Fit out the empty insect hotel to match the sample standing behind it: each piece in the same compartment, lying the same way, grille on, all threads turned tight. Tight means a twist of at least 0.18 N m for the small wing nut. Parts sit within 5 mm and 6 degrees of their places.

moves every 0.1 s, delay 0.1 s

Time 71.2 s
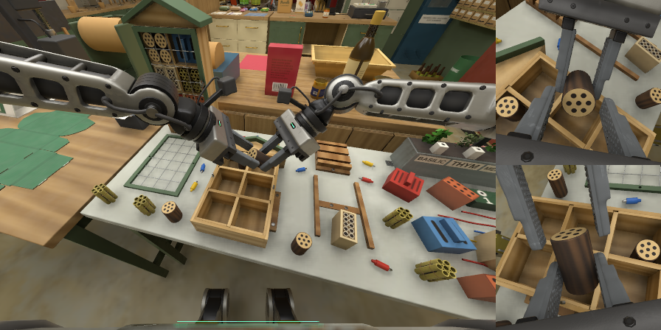C548 R506576319431571485478500598035e604528288 L502569318569571515521500402050e399508288 E500549

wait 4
L500500500500500500492
hold
hold
R500500500500500500517
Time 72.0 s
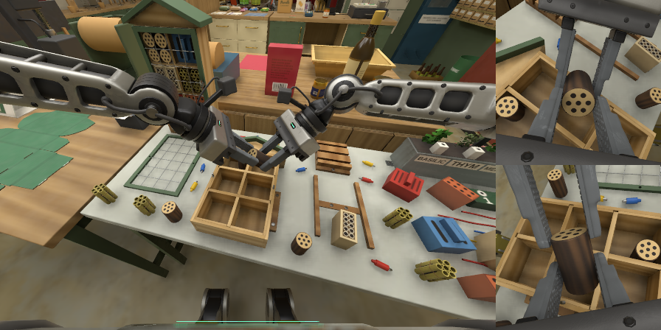C548 R506576319431571485478500598035e604528288 L502569318569571515521500402035e399508288 E500549

hold
hold
hold
R502498501
R506493502
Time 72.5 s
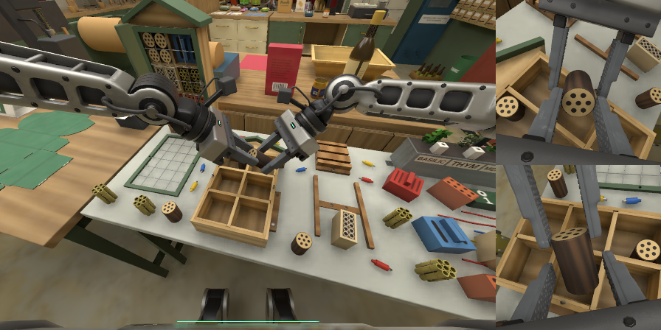C548 R506576319431571485478500598052e604528288 L502569318569571515521500402035e399508289 E500549

R512487503
R518481504
R519481504
R515485503
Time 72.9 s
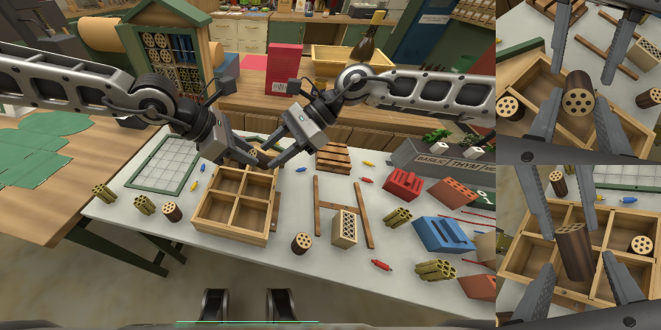C548 R511571320431571485479500598052e607526286 L502569318569571515521500402035e399508288 E500549

R509491501
R504496501
hold
hold
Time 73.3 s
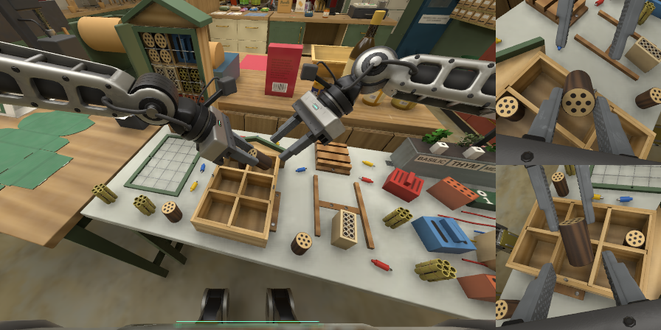C548 R516567321431571485478500598052e609525283 L502569318569571515521500402035e399508289 E500549

hold
R501502495500501500500 L498500506
R502504490500503498497 L495501512500500501500
R504508485501508492500 L492503514499501507500
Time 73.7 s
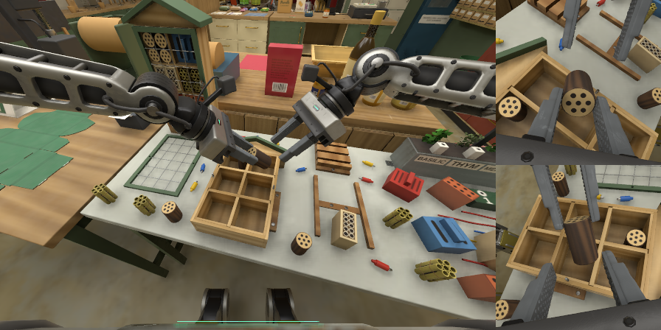C548 R516567319431571486480500598052e610525283 L501569320569571515521500402035e399508289 E500549

R506510481501514487500 L491503514498503512500
R508512478501518484500 L490503515497504516500
R509512476500519483500 L489504516497504519500e523486510
R509512476499519483500e497478498 L488504517497504520500e527485511
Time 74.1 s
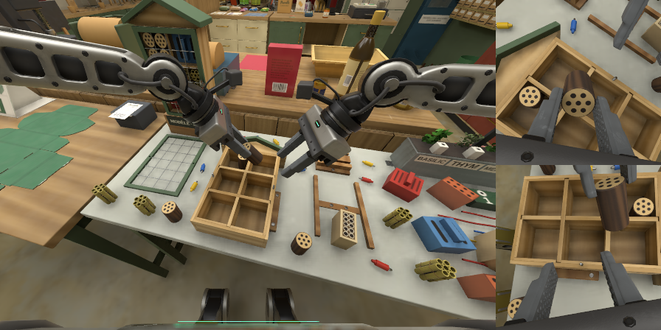C548 R519572311445584500501500600049e613520278 L497571326555583509517500401035e402508291 E500549

R510512476498519483500 L488504518497504520500e528488511
R510511476496519483500 L487503520498504519500
R509511475495519483500 L487503520498504519500
R509511475494519483500 L486503521499504520500
